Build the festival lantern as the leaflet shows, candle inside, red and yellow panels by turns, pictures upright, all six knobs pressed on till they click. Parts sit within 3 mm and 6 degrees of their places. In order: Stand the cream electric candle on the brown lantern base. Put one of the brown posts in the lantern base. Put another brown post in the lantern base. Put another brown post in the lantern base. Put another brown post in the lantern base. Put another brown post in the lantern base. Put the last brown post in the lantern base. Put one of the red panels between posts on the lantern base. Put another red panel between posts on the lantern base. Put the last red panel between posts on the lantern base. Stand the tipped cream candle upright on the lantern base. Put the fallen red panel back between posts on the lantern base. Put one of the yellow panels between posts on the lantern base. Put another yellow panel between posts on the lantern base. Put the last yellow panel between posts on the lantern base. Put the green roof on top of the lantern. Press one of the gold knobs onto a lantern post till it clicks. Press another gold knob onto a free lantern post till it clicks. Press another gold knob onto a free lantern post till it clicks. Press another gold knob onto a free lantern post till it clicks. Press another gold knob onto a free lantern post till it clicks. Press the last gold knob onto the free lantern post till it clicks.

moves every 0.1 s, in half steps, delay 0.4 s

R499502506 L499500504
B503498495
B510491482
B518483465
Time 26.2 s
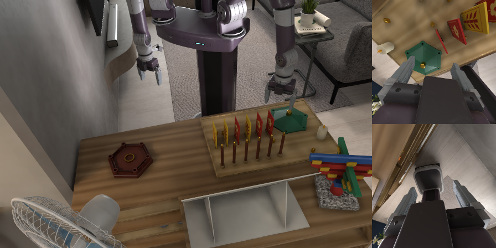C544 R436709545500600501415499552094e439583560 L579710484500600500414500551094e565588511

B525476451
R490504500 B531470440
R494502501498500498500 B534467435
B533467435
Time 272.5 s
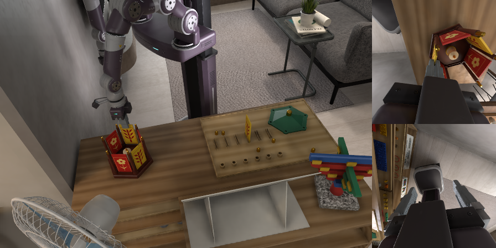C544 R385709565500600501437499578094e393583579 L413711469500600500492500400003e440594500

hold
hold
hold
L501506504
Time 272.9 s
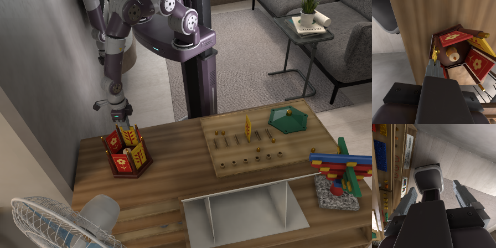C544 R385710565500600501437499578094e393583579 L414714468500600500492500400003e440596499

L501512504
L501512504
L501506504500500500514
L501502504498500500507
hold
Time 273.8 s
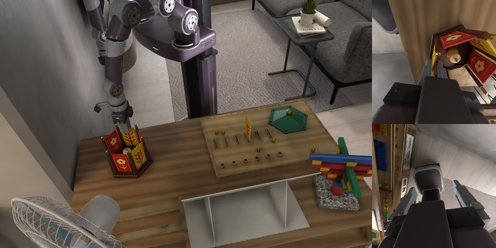C544 R385710565500600501437499578094e393583579 L414716468500600500491500400010e439598498

L500500502500500500526
hold
L501500504
hold
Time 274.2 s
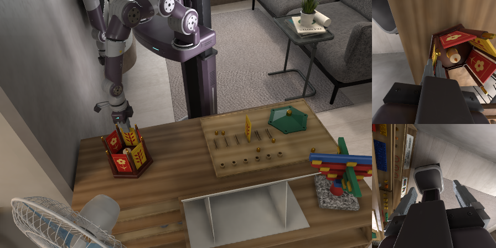C544 R385709565500600501437499578094e393583579 L414716468500600499491499400010e439598499

hold
hold
L501480504
L504456503
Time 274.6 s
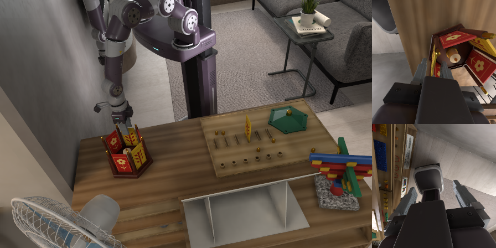C544 R385709565500600501437499578094e393583579 L414716468500600500491500400036e439598498

L516434503500506500500
L534422504500512502500
L562442504502522502500
L584470506501532504500
L596490506503536505500
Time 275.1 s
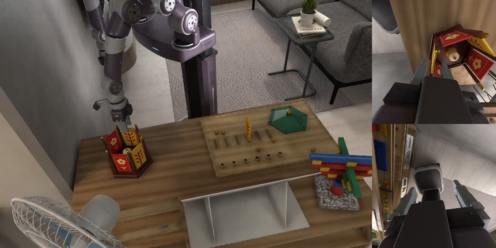C544 R385710565500600501437499578094e393583579 L414712468500600500491500400036e440595500

L603498505503534505500
L606500507503534505500
L606500507504532503500
L606500507504530503500
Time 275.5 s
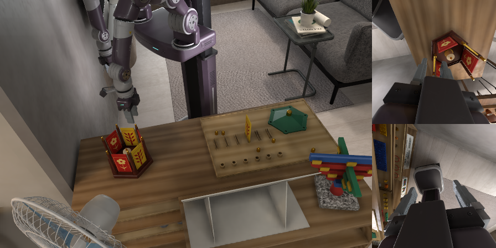C544 R385709565500600501437499578094e393583579 L426699469497600500476499403036e451583502

L606500507503528505500
L606502507503528505500
L606502507504526503500
L608500508504524501500
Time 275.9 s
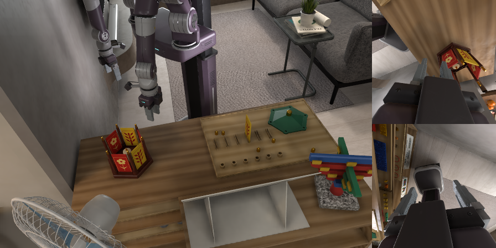C544 R385709565500600501437499578094e393583579 L448699469493600504452500412036e465579500

L608500508504524501500
L608502508504524503500
L606502507506524503500
L606502507506524501500
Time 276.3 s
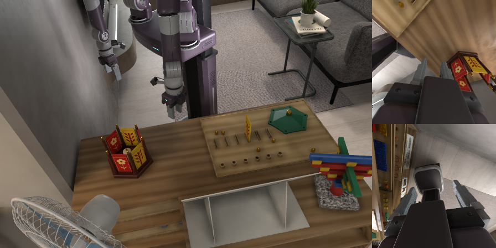C544 R385709565500600501437499578094e393583579 L474699469490599508434499425036e484579499

L608502508504526501500
L610504508504526501500
L610506508506528501500
L609512506506530501500
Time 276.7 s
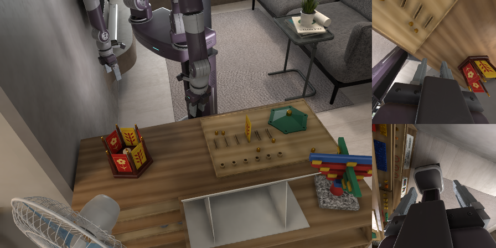C544 R385709565500600501437499578094e393583579 L497699470488598513421499438036e498581498

L606520507506532499500
L604532507506534499500
L596544508504532499500
L574560506502524498500
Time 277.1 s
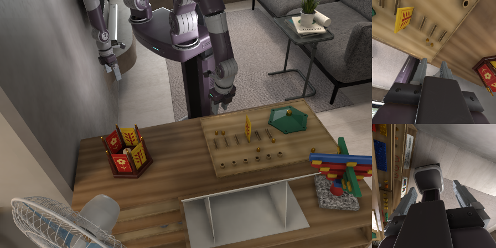C544 R385709565500600501437499578094e393583579 L520700471489598519411499455036e512585497

L550570506502518498500
L526560504
L508544503
L501524504
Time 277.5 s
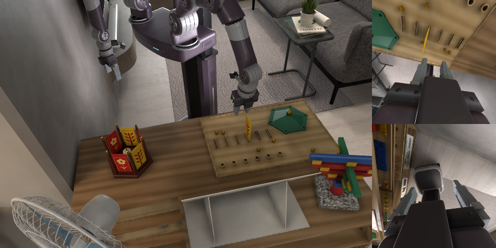C544 R385709565500600501437499578094e393583579 L539706471493597524403499474036e521593495

L499508504
hold
hold
L501500504500500500464
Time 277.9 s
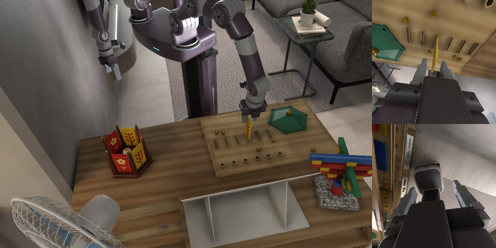C544 R385709565500600501437499578094e393583579 L546718471495596526402499482036e526604492

hold
hold
hold
hold
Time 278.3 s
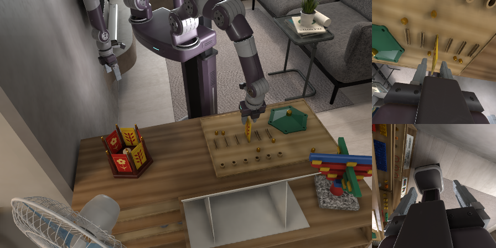C544 R385709565500600501437499578094e393583579 L546719471495597526402500482031e526605491

hold
L500482502
L498460502500502500500
L482436501500512500500
L466420498500520500500
L450426496500528500500
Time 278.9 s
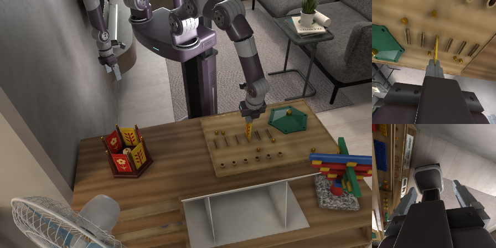C544 R385709565500600501437499578094e393583579 L546719471495596526402500482003e526605491

L438440494500536500500
L436456494502538502500
L438464492502538502500
L438470492502538502500
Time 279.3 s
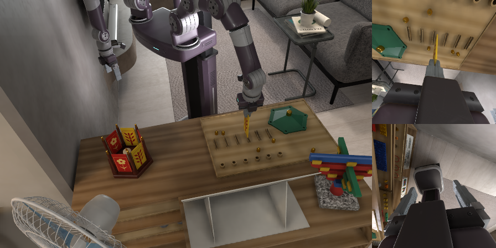C544 R385709565500600501437499578094e393583579 L542707470498597525400500490003e521594494

L438474494500540502500
L440478494500538500500
L440480492500538500500
L440482492500538502500
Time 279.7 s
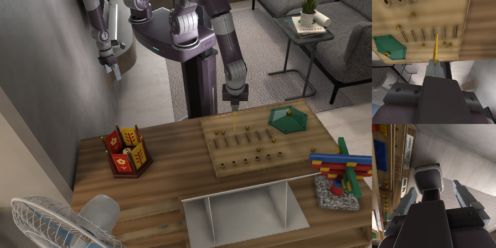C544 R385710565500600501437499578094e393583579 L529696468505597525402501518003e509584496

L442482493500538502500
L440484492500538502500
L441484490500538502500
L442486493500540500500
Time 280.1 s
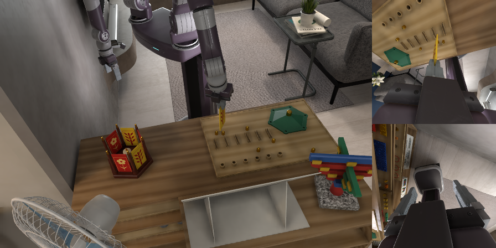C544 R385709565500600501437499578094e393583579 L515690466513597523411501545003e498579497

L442486493500540500500
L442486493502538502500
L441486490502538502500
L441486490500538502500
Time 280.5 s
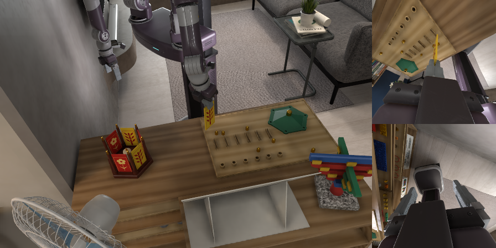C544 R385709565500600501437499578094e393583579 L503687463518597518427501569003e489576499

L441486490500538500500
L440486492500538500500
L438486492500538502500
L439486490500538502500
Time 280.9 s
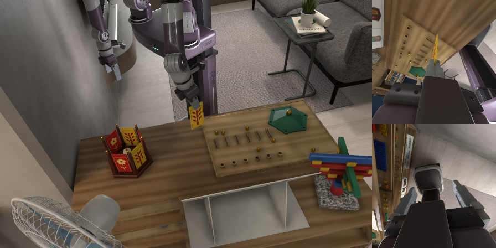C544 R385709565500600501437499578094e393583579 L488683460523597512454500589003e479573502

L439486490500538502500
L437488490500538502500
L435486489498538500500
L435486489498538500500
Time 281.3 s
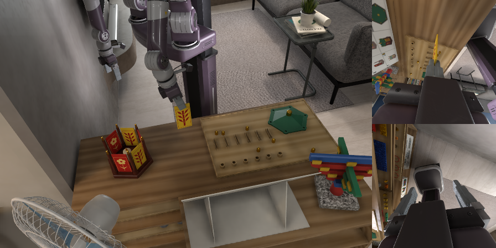C544 R385709565500600501437499578094e393583579 L475680458526597505482500598003e472572504

L433486491500538502500
L433486491502538502500
L431486489500538502500
L429488490500538500500
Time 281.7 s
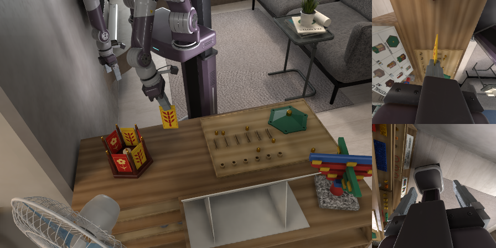C544 R385709565500600501437499578094e393583579 L461677455526596497511500599003e465572506

L429488490500536500500
L425486488500538502500
L425488490500538502500
L423490489498538502500
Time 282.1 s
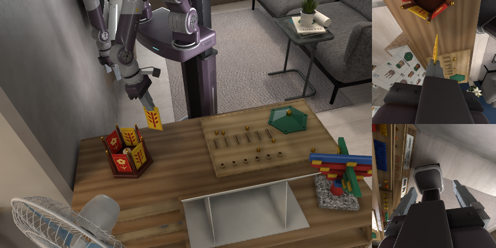C544 R385709565500600501437499578094e393583579 L445674452524597490539500592003e459573507

L421492489498538502500
L419492487500538502500
L419496489500538500500
L419502489500536502500
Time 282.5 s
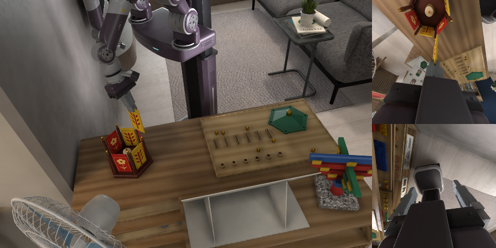C544 R385709565500600501437499578094e393583579 L429671449520597484563500577003e452576507

L427508490500532502500
L448518494500524502500
L470526499498514502500
L488520502498506502500
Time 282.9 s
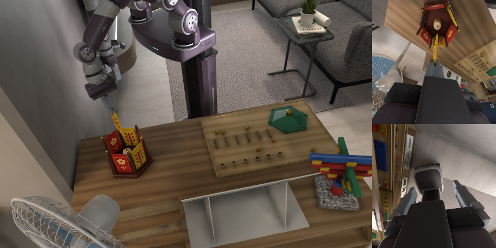C544 R385709565500600501437499578094e393583579 L411670446515597479583499556003e443582506

hold
hold
hold
hold
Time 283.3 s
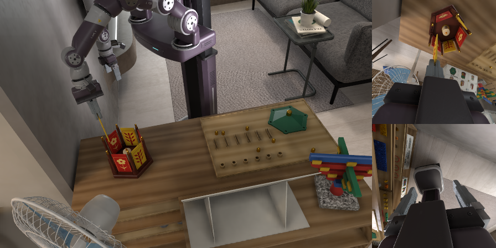C544 R385710565500600501437499578094e393583579 L400674444511597477590500543003e439587504

hold
L497526504
L493554503
L491580503
L490592500
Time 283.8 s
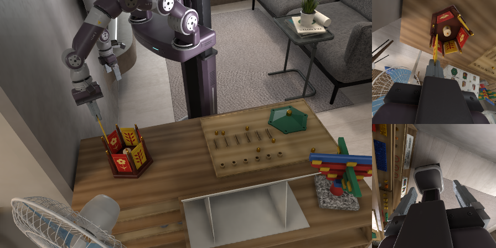C544 R385709565500600501437499578094e393583579 L400674444511597477591500542003e439587504

L492596501
L493590503
L495572503
L495556503
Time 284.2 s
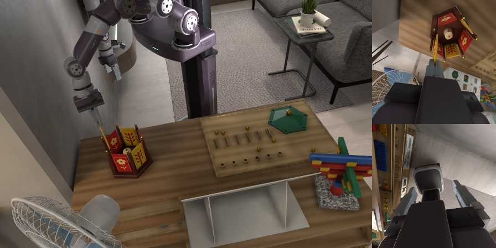C544 R385709565500600501437499578094e393583579 L399684443511597477590500543003e436593502

L497536504
L501522506
L503512507
L501506506
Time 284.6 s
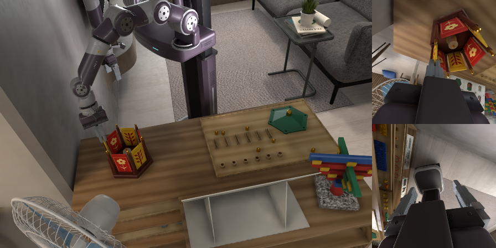C544 R385709565500600501437499578094e393583579 L396705442511597477590500543003e431608497

L501502504
hold
hold
hold
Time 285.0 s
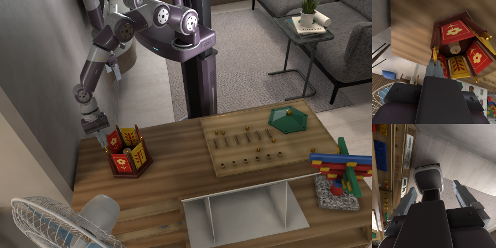C544 R385709565500600501437499578094e393583579 L396710442511597477590500543003e430611497

hold
hold
L503498507
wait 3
L501502504
L500506502
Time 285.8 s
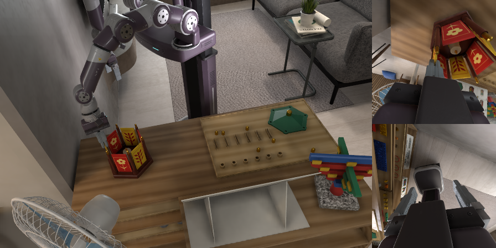C544 R385709565500600501437499578094e393583579 L396710442511597477590500543003e430610497

L502510502
L501512504
L503514507
L503512507
L501506504
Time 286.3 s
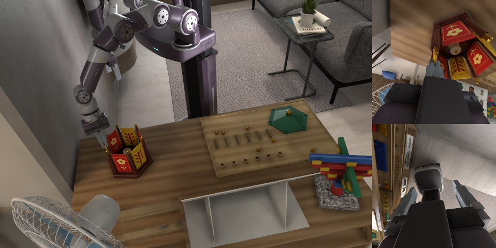C544 R385709565500600501437499578094e393583579 L396711442511597477590500543003e430612497

L503502505
L503500505
hold
hold
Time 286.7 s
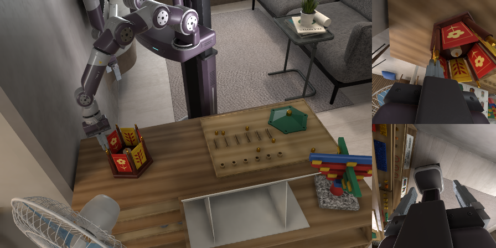C544 R385709565500600501437499578094e393583579 L396714442511597477590500543003e430614496

L501506504
L501512504
L503510505
L503504505500500500515
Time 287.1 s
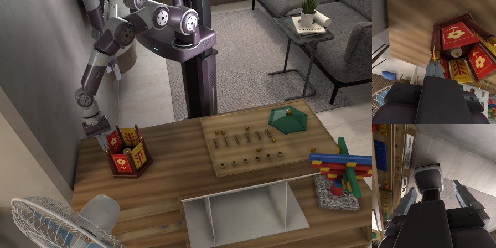C544 R385709565500600501437499578094e393583579 L396714442511597477590500543003e430614496

L503500507500500500507
hold
hold
hold
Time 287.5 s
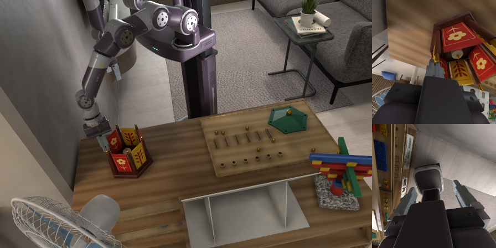C544 R385710565500600501437499578094e393583579 L396716442511597477590500543003e429615496

hold
L501500504500500500526
hold
L503498505
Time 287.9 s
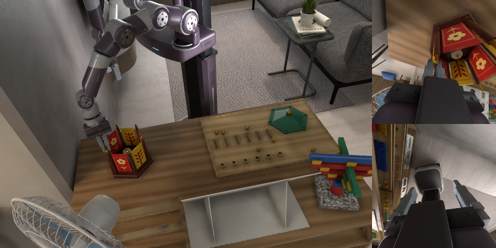C544 R385709565500600501437499578094e393583579 L396716442511597477590500543010e429615496

hold
hold
hold
L501482504
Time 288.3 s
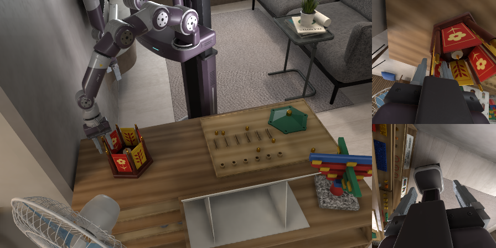C544 R385709565500600501437499578094e393583579 L396716442511597477590500543036e429616496

L505462505
L521440506500496500500
L543428507500490500500
L573442512502482500500
L599470514504474501514
